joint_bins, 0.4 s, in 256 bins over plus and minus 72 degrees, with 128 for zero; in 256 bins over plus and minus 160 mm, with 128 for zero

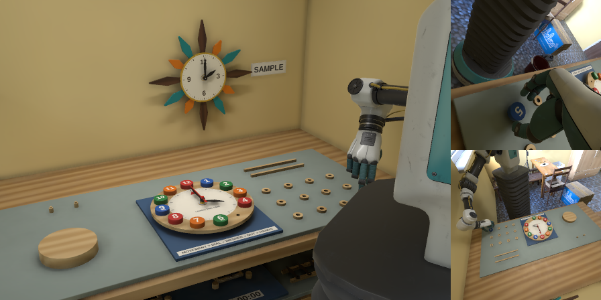R joints 5 60 67 93 -102 -119, 270 -548 52, 0 1 -100, -18 98 0, 45, tips 15 17 124, 24 77 126, 6 77 125, -10 41 66, -21 39 59. Torso joints 451. Base. Camera -48 577 590, 52 -77 -37, -83 -56 0

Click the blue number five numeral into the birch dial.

134 122 119 119 126 122 78 128 131 128 128 124 128 128 125 128 128 128 128 128 128 128 128 128 128 128
